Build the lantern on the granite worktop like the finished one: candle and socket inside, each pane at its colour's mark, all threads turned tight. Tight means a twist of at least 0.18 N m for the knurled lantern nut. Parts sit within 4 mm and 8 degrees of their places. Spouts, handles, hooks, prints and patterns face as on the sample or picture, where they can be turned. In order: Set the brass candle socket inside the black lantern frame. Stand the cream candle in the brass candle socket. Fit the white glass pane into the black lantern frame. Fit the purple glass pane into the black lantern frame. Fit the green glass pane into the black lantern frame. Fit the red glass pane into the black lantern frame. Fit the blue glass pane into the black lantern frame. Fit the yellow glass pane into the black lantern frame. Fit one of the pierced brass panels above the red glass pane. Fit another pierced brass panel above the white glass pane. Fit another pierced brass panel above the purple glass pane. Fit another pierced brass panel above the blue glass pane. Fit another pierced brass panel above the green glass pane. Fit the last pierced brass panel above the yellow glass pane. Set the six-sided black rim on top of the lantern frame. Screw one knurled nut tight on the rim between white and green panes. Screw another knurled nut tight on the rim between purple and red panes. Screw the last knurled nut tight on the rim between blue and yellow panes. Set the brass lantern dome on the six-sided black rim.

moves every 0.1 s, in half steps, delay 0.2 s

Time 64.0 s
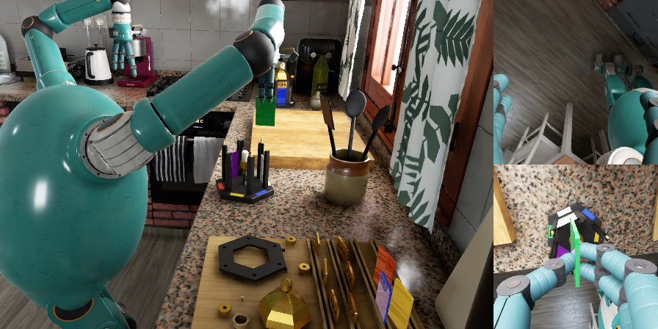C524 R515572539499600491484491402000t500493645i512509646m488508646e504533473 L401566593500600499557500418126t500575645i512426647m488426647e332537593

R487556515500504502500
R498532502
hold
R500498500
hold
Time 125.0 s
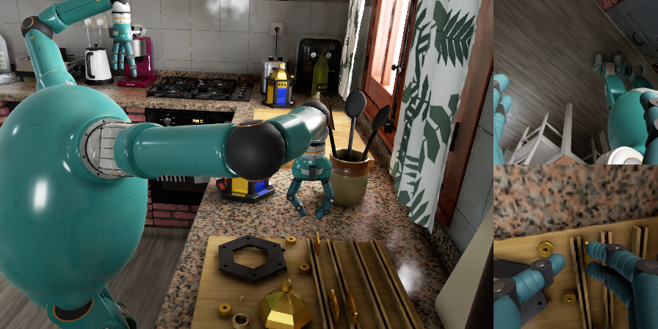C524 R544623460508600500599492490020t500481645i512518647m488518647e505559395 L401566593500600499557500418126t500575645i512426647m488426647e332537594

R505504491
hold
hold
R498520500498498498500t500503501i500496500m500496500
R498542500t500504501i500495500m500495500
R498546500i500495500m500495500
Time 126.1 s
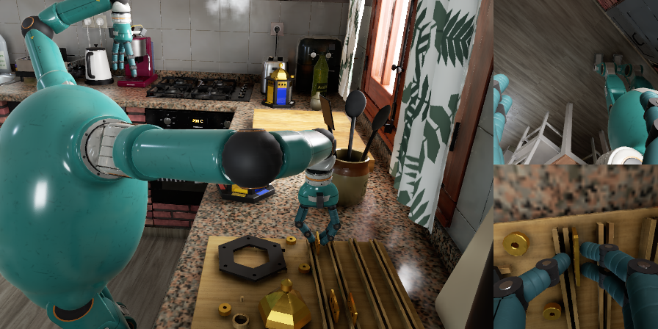C524 R547636454508600499599492494008t500487646i512512647m488512647e504561392 L401566593500600499557500418126t500575645i512426647m488426647e332537593

Rt500502499i500499499m500499499
Rt500509496i500493497m500494497
Rt500516491i500488494m500488494
Rt500521488i500483492m500483492
Ri500484492
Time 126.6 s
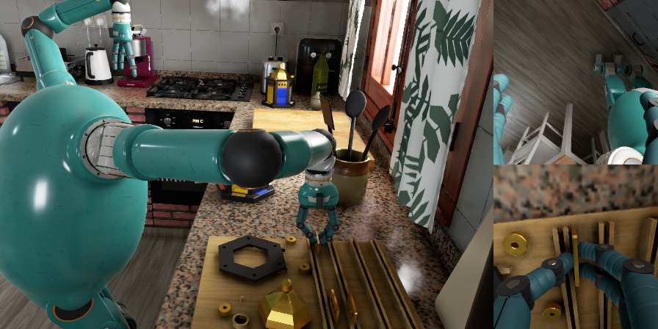C524 R547636454508600499599491494001t500491646i512509647m488509647e504561392 L401566593500600499557500418126t500575645i512426647m488426647e332537593

Ri500483492
R500496502
R500480502
R499464506500502500500
R485450530500508500500e505486514
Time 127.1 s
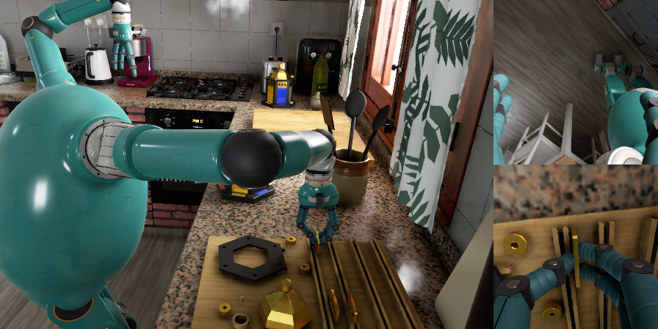C524 R547636454508600499599491494000t500493645i512508646m488508646e504561392 L401566593500600499557500418126t500575645i512426647m488426647e332537593

R472444559500514500500e519488528 Le500500500
R463444580500520500500e530494545
R456456589500524502500e538502557
R459444594502528500500e537494567
R455450593500530502500
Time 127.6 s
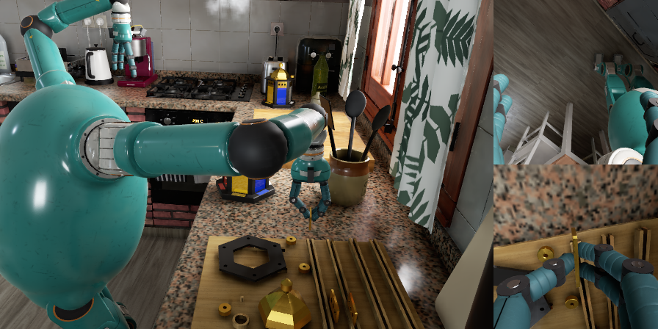C524 R542624465508600498598492484000t500493645i512508646m488508646e508559398 L401567593499600499557500418126t500575645i512426647m488426647e332537594

R455450593500532502500
R457448593500534500500
R457450593500534500500
R457452593500532500500e515478595
R457450593500530500500e507474596
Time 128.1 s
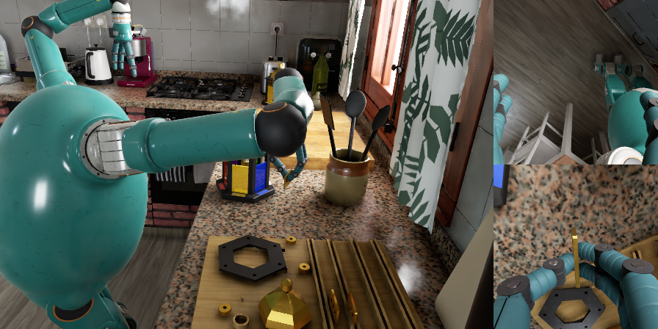C524 R530609491507600496590492456000t500493645i512508646m488508646e517557419 L401566593500600500557500418126t500575645i512426647m488426647e332537593

R457452593502528500500e499472597
R456462591502524500500
R460476584500518500500
R471506557500510500500
R487530527
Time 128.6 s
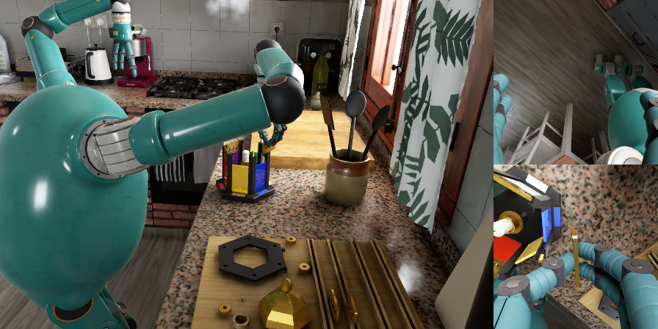C524 R518596516506600495575492434000t500493645i512508646m488508646e519550446 L401566593500600500557500418126t500575645i512426647m488426647e332537593

R497528506502502500500
R500510500
hold
hold
R502508500
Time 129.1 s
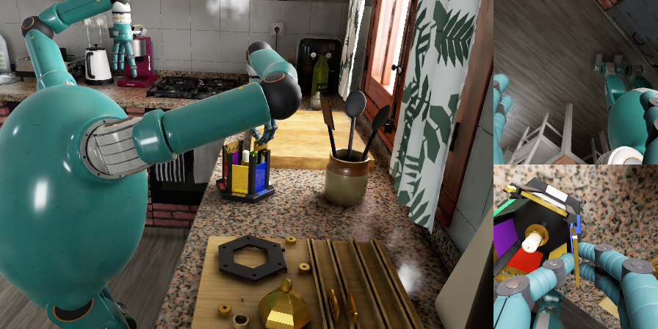C524 R514599524506600495571492430000t500493645i512508646m488508646e519552454 L401566593500600499557500418126t500575645i512426647m488426647e332537594

R502514500
R502518500500502502500
R500520500
R500532500500500500500
R498542500
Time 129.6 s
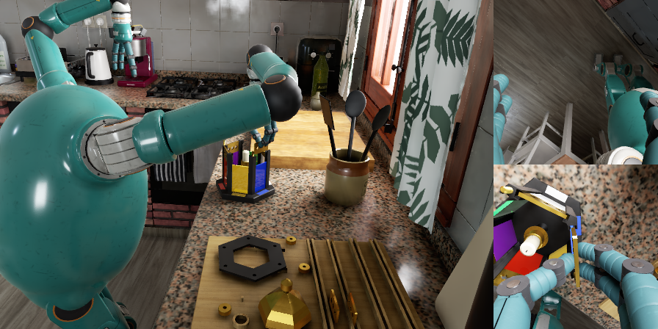C524 R514602525506600495571492430000t500493645i512508646m488508646e519553454 L401566593500600499557500418126t500575645i512426647m488426647e332537594

R500540500
R500526500
R500514500
hold
hold
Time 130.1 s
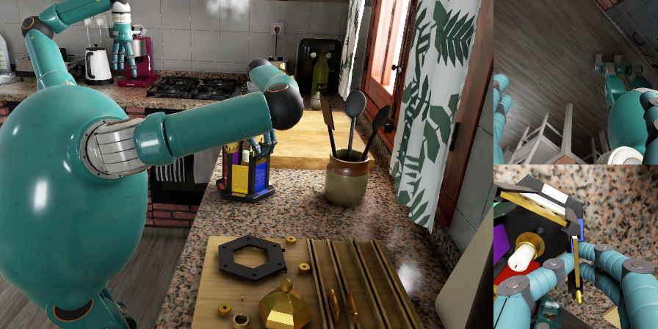C524 R514611525506600495570492429000t500493645i512508646m488508646e520557453 L401566593500600499557500418126t500575645i512426647m488426647e332537594

hold
R500502500t500510495i500491496m500491496
Rt500499500i500499500m500499500
R500500500t500499500i500501500m500501500
R500496500t500498500i500503500m500503500
R500480500t500497500i500504500m500504500
R501460494t500492500i500508500m500508500
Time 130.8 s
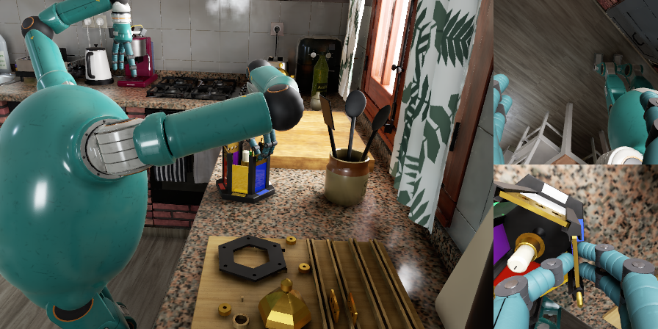C524 R514611525506600495570492429002t500490645i512509647m488509647e520557453 L401566593500600499557500418126t500575645i512426647m488426647e332537594

R511444469500496500500t500491500i500508500
R522444438500492500500i500506500
R531464409502488502500t500497500m500503500e497480406
R536490392500486502500
R537506386500482502500
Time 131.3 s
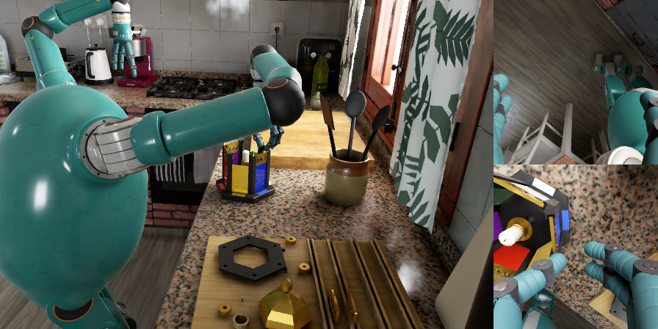C524 R517599515506600496573493433019t500481646i512517647m488517647e520553446 L401566593500600499557500418126t500575645i512426647m488426647e332537594

R537512386500480502500
R537516388500480502500
R538522390500480502500
R538528390500478504500
R538530390500478504500
